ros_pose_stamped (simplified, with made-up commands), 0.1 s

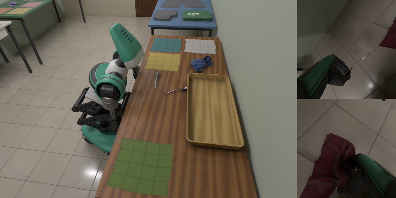R 303 -241 46, 13 55 -83, 4 -84 -55, 80, tips 15 0 124, 21 94 125, 4 96 125, -12 96 121, -28 94 107. L 355 105 200, -30 13 -95, -94 11 31, 0, tips 14 -42 123, 20 -55 125, 4 -54 125, -13 -58 121, -28 -52 109. Base. Camera 587 -1174 1680, -14 74 -66, 99 15 -3
right_pose: {position: {x: 0.3033, y: -0.2415, z: 0.0462}, orientation: {x: -0.956, y: 0.002, z: -0.069, w: 0.286}}
right_gripper: {position: 0.0801}
right_thumb: {thumb_x: 0.0151, thumb_y: 0.0001, thumb_z: 0.1241}
right_index: {index_x: 0.0207, index_y: 0.0943, index_z: 0.1250}
right_middle: {middle_x: 0.0043, middle_y: 0.0962, middle_z: 0.1251}
right_ring: {ring_x: -0.0125, ring_y: 0.0957, ring_z: 0.1214}
right_little: {little_x: -0.0278, little_y: 0.0941, little_z: 0.1071}
left_pose: {position: {x: 0.3553, y: 0.1055, z: 0.2005}, orientation: {x: 0.648, y: -0.743, z: -0.150, w: 0.070}}
left_gripper: {position: 0.0000}
left_thumb: {thumb_x: 0.0143, thumb_y: -0.0421, thumb_z: 0.1235}
left_index: {index_x: 0.0198, index_y: -0.0552, index_z: 0.1253}
left_middle: {middle_x: 0.0042, middle_y: -0.0538, middle_z: 0.1249}
left_ring: {ring_x: -0.0126, ring_y: -0.0577, ring_z: 0.1214}
left_little: {little_x: -0.0279, little_y: -0.0520, little_z: 0.1092}
base: {forward: 0.0000, left: 0.0000, turn_left: 0.000}

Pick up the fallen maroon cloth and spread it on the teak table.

right_pose: {position: {x: 0.3026, y: -0.2419, z: 0.0430}, orientation: {x: -0.962, y: 0.002, z: -0.064, w: 0.266}}
right_gripper: {position: 0.0701}
right_thumb: {thumb_x: 0.0151, thumb_y: 0.0065, thumb_z: 0.1241}
right_index: {index_x: 0.0207, index_y: 0.0879, index_z: 0.1250}
right_middle: {middle_x: 0.0043, middle_y: 0.0902, middle_z: 0.1251}
right_ring: {ring_x: -0.0128, ring_y: 0.0898, ring_z: 0.1213}
right_little: {little_x: -0.0278, little_y: 0.0898, little_z: 0.1090}
left_pose: {position: {x: 0.3554, y: 0.1055, z: 0.2006}, orientation: {x: 0.648, y: -0.743, z: -0.150, w: 0.071}}
left_thumb: {thumb_x: 0.0153, thumb_y: -0.0631, thumb_z: 0.1145}
left_index: {index_x: 0.0201, index_y: -0.0411, index_z: 0.1195}
left_middle: {middle_x: 0.0038, middle_y: -0.0503, middle_z: 0.1232}
left_ring: {ring_x: -0.0118, ring_y: -0.0549, ring_z: 0.1207}
left_little: {little_x: -0.0278, little_y: -0.0520, little_z: 0.1092}
